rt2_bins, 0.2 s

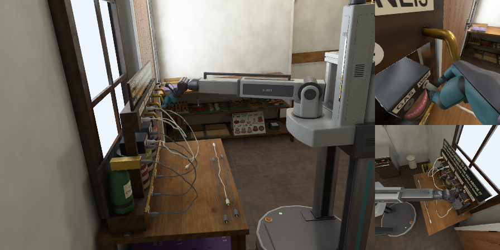R 837 -295 300, 56 21 -80, 23 -97 -9, 0, tips 19 36 121, 16 61 122, 7 32 70, -8 29 64, -17 31 56. Base. Camera 657 1386 798, 2 -94 -34, -100 1 -8

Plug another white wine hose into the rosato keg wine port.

0 126 127 129 128 128 127 255 127 123 129 127 133 129 128 128 128 129 129 130 128 128 128 128 128 128
